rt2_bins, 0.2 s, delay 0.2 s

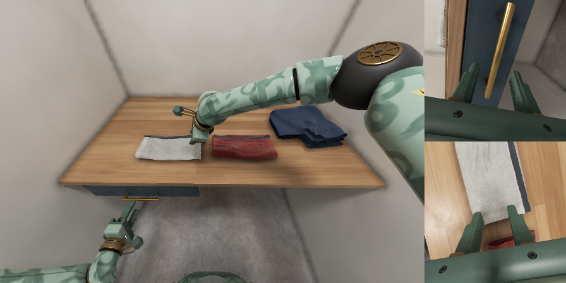R 571 78 936, 35 38 -86, 92 0 38, 36. L 371 315 731, 96 0 -27, -27 0 -96, 44. Base. Head 0 46. Camera 167 0 1325, 70 0 -72, 0 -100 0

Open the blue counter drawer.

0 128 128 128 128 128 128 172 132 128 127 128 128 128 152 128 128 128 128 128
